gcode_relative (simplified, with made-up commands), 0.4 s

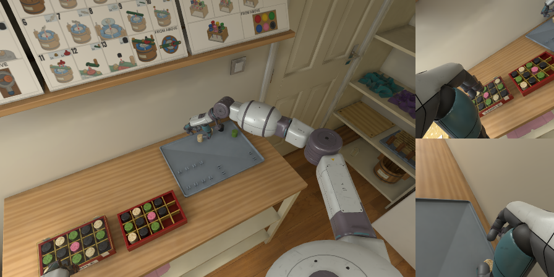R 970 -147 73, 2 3 -100, 71 70 4, 28, tips 24 25 133, 24 92 135, 9 54 93. L 425 450 331, 0 -1 -100, -100 -1 0, 119, tips 21 14 152, 30 -130 154, 6 -130 154. Base. Camera 199 222 1024, 58 -32 -75, -47 -88 1

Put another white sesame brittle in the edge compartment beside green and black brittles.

T1 G91 G1 X18.8 Y-20.4 Z-18.5 A0.0 B0.0 C0.0 S27.9
